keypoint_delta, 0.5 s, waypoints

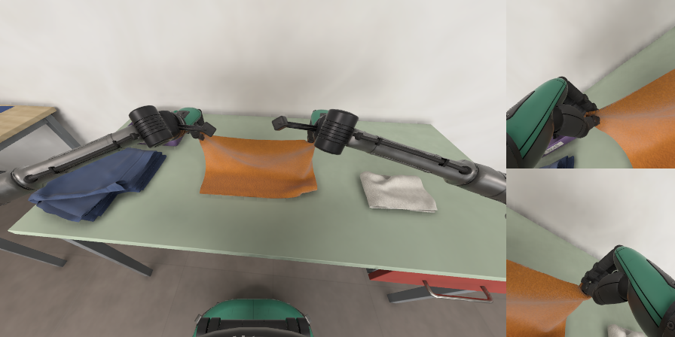R 178 312 416, 11 92 37, 26 -39 88, 0, tips 16 42 124, 22 52 126, 4 51 126, -11 42 119, -28 49 109. L -165 324 448, 3 92 38, -8 38 -92, 0, tips 16 -39 124, 22 -51 126, 3 -46 124, -12 -47 121, -28 -49 110. Base. Head 0 40. Camera 1295, 0 73 68, 100 0 0

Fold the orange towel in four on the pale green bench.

R499530516505494515505491514t505541474i496472485m501487493r500500500l500500500 L501531515501496512501489519t505458474i496527485m502510493 B500500500 E499500
